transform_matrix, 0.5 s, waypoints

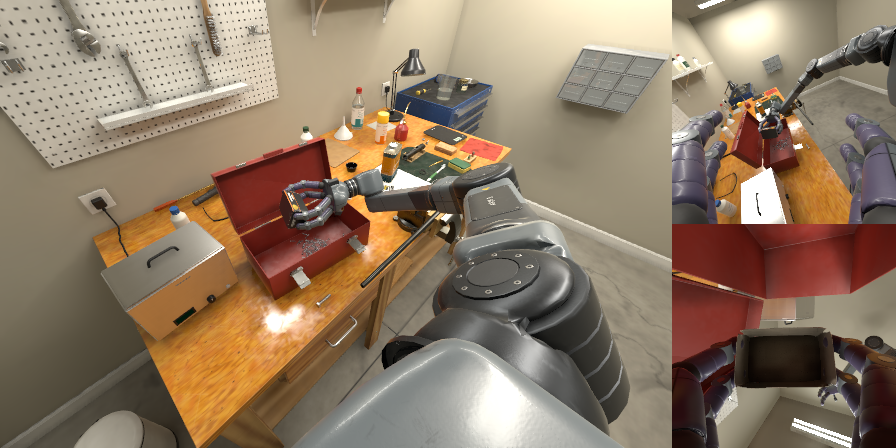R 652 -424 225, 39 92 -12, -92 39 0, 100, tips 22 -60 176, 22 60 177, -22 63 176, -22 -63 176. L 556 79 617, -17 -94 -29, -90 27 -34, 151, tips 22 88 176, 22 -88 176, -22 -88 176, -22 88 176. Camera 109 -60 777, 50 -51 -70, -71 -70 0
right matrix: -0.044 -0.922 0.386 0.652 -0.107 0.388 0.915 -0.424 -0.993 -0.001 -0.115 0.225; gripper: 0.100; thumb: 0.022 -0.060 0.176; index: 0.022 0.060 0.177; middle: -0.022 0.063 0.176; ring: -0.022 -0.063 0.176
left matrix: -0.398 -0.901 -0.172 0.556 -0.206 0.271 -0.940 0.079 0.894 -0.339 -0.293 0.617; gripper: 0.151; thumb: 0.022 0.088 0.176; index: 0.022 -0.088 0.176; middle: -0.022 -0.088 0.176; ring: -0.022 0.088 0.176

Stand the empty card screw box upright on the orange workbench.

right matrix: -0.129 -0.970 0.207 0.634 -0.650 0.240 0.721 -0.382 -0.749 -0.041 -0.661 0.203; gripper: 0.085; thumb: 0.022 -0.042 0.175; index: 0.022 0.035 0.175; middle: -0.022 0.034 0.174; ring: -0.022 -0.035 0.174
left matrix: -0.399 -0.901 -0.172 0.555 -0.205 0.271 -0.941 0.079 0.894 -0.340 -0.293 0.617
